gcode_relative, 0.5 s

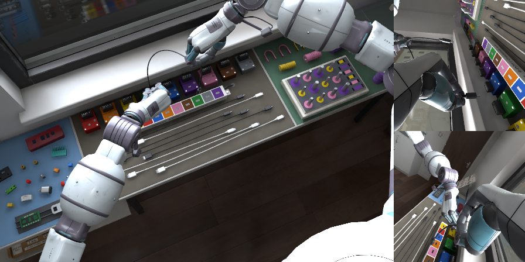R 702 -84 323, -2 26 -96, -4 96 26, 0, tips 23 49 134, 28 65 136, 9 56 79. L 747 65 176, 79 -6 -61, -3 99 -14, 0, tips 20 -48 154, 25 -65 155, 8 -55 79. Base. Camera 148 151 1299, 34 -14 -93, -39 -92 0

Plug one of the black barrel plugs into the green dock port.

T1 G91 G1 X34.0 Y25.8 Z-28.8 A4.1 B0.1 C0.3 S0.0
T2 G91 G1 X34.7 Y7.2 Z-69.7
